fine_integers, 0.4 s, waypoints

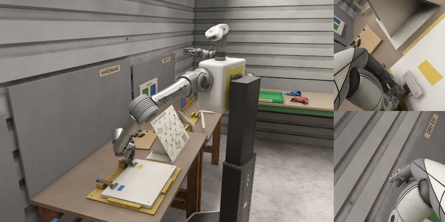R 535 -382 621, 63 77 11, 78 -62 -4, 104, tips 9 -10 133, 25 112 135, 7 113 135, -11 113 131. L 379 446 55, 17 3 -99, -29 96 -2, 10, tips 16 -37 134, 25 -63 135, 6 -63 135, -11 -47 60. Base. Camera -648 1398 809, 59 -75 -31, -79 -61 0
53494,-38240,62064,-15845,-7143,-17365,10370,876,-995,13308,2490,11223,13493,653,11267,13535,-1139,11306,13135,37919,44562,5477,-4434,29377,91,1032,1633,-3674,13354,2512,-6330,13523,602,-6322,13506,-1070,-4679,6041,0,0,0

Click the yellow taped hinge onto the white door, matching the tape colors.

53462,-38268,62076,-15840,-7149,-17375,10370,877,-993,13308,2491,11221,13493,654,11266,13535,-1140,11305,13136,37822,44478,4648,-4396,29124,132,0,1730,-6206,12402,2299,-5021,13027,565,-5179,12992,-1069,-4686,6041,0,1,-1
